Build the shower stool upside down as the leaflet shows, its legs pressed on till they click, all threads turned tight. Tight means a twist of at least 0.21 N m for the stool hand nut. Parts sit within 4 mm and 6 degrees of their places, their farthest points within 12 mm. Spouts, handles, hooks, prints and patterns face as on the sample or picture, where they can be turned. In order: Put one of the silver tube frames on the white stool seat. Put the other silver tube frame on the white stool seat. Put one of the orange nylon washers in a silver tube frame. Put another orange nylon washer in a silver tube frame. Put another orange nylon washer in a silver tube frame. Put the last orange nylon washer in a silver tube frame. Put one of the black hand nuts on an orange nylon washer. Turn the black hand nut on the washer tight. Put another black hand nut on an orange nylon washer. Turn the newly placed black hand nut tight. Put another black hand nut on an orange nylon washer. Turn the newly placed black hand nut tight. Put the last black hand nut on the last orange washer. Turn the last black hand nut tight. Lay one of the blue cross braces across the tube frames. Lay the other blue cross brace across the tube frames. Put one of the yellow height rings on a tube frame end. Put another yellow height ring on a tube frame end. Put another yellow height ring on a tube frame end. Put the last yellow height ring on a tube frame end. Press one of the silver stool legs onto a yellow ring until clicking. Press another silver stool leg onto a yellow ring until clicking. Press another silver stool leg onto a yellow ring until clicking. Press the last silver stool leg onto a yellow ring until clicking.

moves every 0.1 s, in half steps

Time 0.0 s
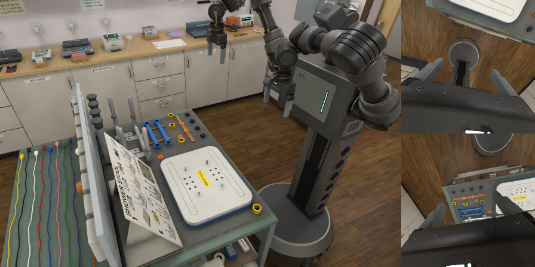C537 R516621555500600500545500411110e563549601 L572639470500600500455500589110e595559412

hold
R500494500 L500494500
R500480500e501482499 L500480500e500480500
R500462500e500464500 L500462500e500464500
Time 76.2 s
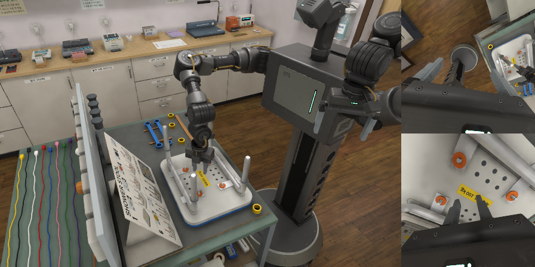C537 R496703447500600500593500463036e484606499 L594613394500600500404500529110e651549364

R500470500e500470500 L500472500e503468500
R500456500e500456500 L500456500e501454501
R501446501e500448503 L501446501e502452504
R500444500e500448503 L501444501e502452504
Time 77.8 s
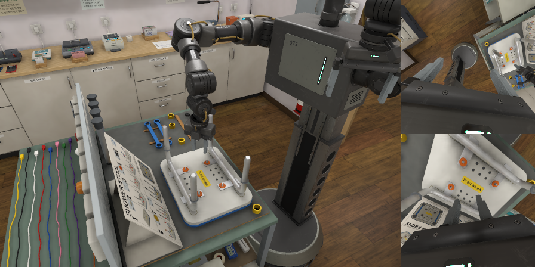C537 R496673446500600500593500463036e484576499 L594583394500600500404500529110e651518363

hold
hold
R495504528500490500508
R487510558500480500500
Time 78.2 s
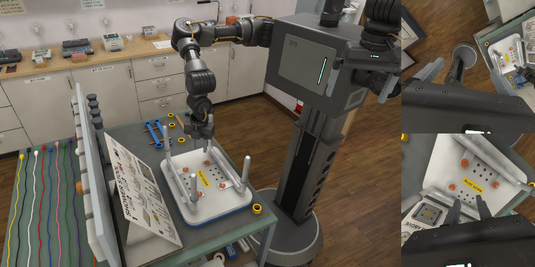C537 R496674449500600501594500467036e483576500 L594583394500600500404500529110e651518364

R473514590500468500500
R460512608500462500500
R453510615500458500500e471490607
R453508615500456500500e477488613
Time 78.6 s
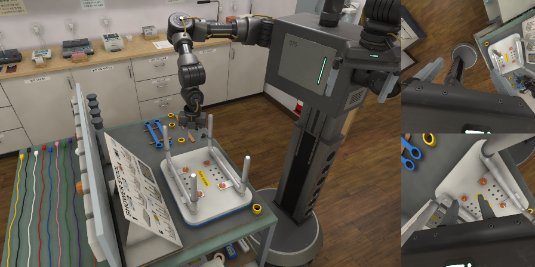C537 R488676470500600500600500492044e477576518 L594583394500600500404500529110e651518364

R462512615500456500500e484494611
R474520616500458500500e490502611
R494530615500458500500e494520612
R511538614500458500500e500538612
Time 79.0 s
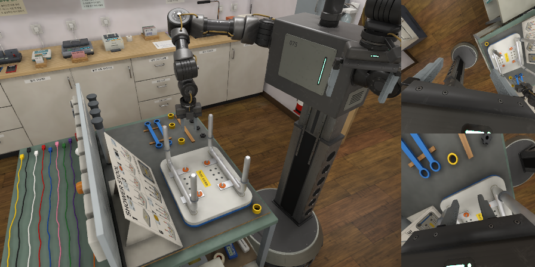C537 R484681493500600500598500521044e475577540 L594583394500600500404500529110e651518364

R528546611501456499500e505548606
R540552603500456500500e512558599 Le500502500
R550556596500456500500e517558590
R554560591500458500500e521554580
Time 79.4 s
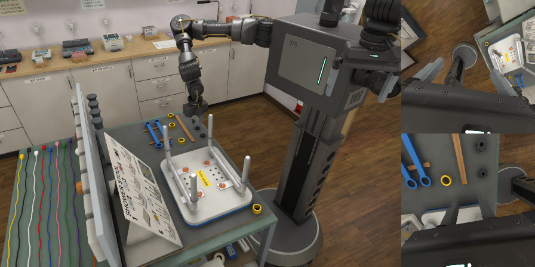C537 R492691513500600500587500549044e477587561 L594583394500600500404500529110e651518363

R551568583500458500500e527564577
R545574575500460500500e529566568
R530572550500472500500
R514562524500484500500
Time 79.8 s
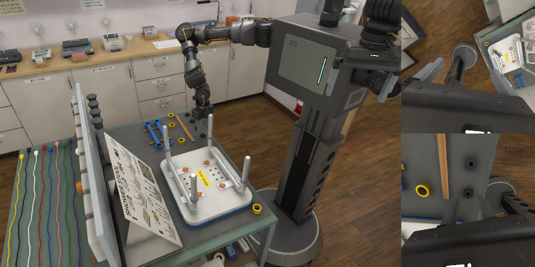C537 R500705526500600500573500568044e482599573 L594583394500600500404500529110e651518363

R503538506
hold
hold
hold
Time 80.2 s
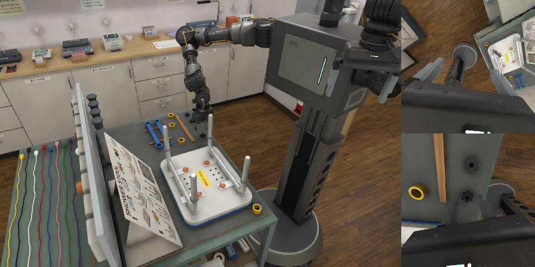C537 R500709526500600500572500569044e482602573 L594583394500600500404500529110e651518363

hold
R498516496
R500532492501498501500
R500540492
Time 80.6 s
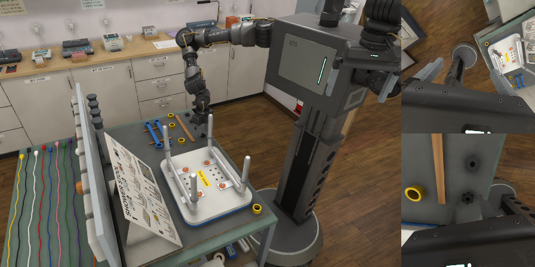C537 R500713525500600500572500570044e482604571 L594583394500600500404500529110e651518363

R501536496500500500500
R500522500
hold
hold
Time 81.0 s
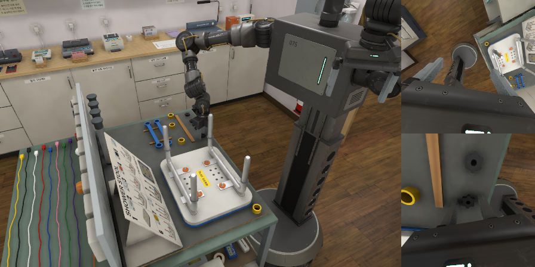C537 R500716525500600500572500569044e482607570 L594583394500600500404500529110e651518363

R500500500500500500460
R500500500500500500460
R500500500500500500460
R500500500500500500468
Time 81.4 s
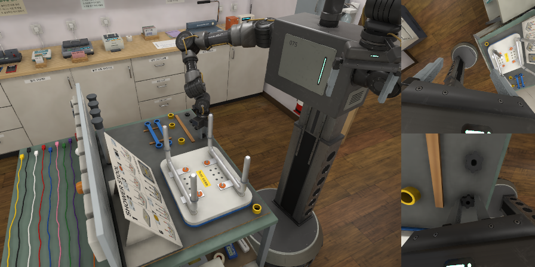C537 R500717525500600500572500569029e482607570 L594583394500600500404500529110e651518363

hold
hold
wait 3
R500476500500498500500
R498454493500496500500
